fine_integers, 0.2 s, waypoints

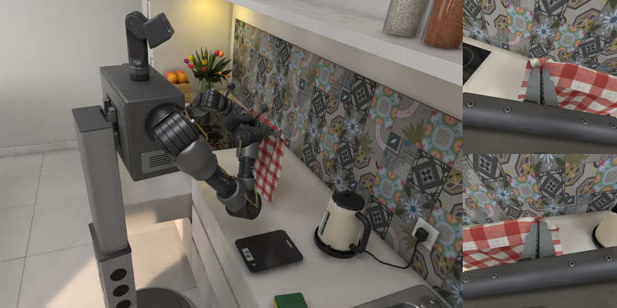R 547 -111 727, 91 -1 -41, -1 -100 0, 2. L 549 104 728, 91 -1 -42, 0 -100 0, 2. Base. Camera -237 -1069 1323, 45 74 -50, 87 -49 6
54734,-11074,72722,26343,-52,16998,233,54928,10380,72766,26403,-29,16935,246,0,0,0

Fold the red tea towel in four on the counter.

56329,-11189,70560,26780,-80,16357,20,56469,10482,70604,26839,-58,16294,0,0,0,6
